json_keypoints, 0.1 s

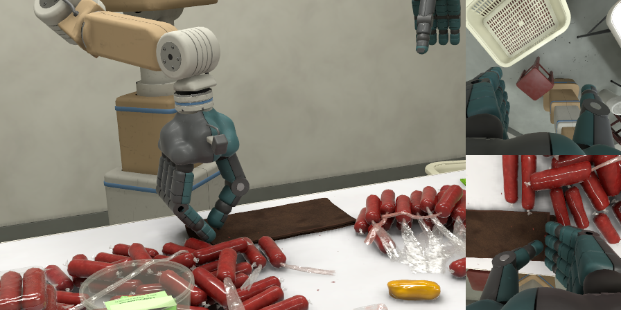R 465 -554 794, 3 3 -100, -66 -75 -4, 2, tips 0 -14 177, 43 14 182, 14 14 182, -14 14 182, -43 14 182. L 653 241 995, 0 0 -100, 0 -100 0, 156, tips 0 97 180, 43 -93 183, 14 -93 183, -14 -93 183, -43 -93 183. Camera 965 -1367 1157, -46 84 -27, 88 47 -5
{"right": {"points": [460.8, -558.2, 913.4, 471.9, -546.0, 794.1, 457.1, -562.6, 793.1], "thumb": [0.0, -13.7, 177.3], "index": [42.7, 14.3, 182.5], "middle": [14.2, 14.3, 182.5], "ring": [-14.2, 14.3, 182.5], "little": [-42.7, 14.3, 182.5]}, "left": {"points": [653.4, 240.8, 1114.6, 653.2, 152.8, 994.4, 653.2, 329.2, 994.8], "thumb": [0.0, 96.6, 180.2], "index": [42.7, -93.4, 183.4], "middle": [14.2, -93.4, 183.4], "ring": [-14.2, -93.4, 183.4], "little": [-42.7, -93.4, 183.4]}}

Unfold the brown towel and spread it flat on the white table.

{"right": {"points": [461.3, -558.6, 909.0, 475.6, -542.9, 789.8, 454.5, -566.5, 788.4], "thumb": [0.0, -20.3, 180.1], "index": [42.7, 17.5, 183.6], "middle": [14.2, 17.5, 183.6], "ring": [-14.2, 17.5, 183.6], "little": [-42.7, 17.5, 183.6]}, "left": {"points": [653.4, 241.0, 1114.3, 653.3, 152.9, 994.2, 653.2, 329.3, 994.4]}}
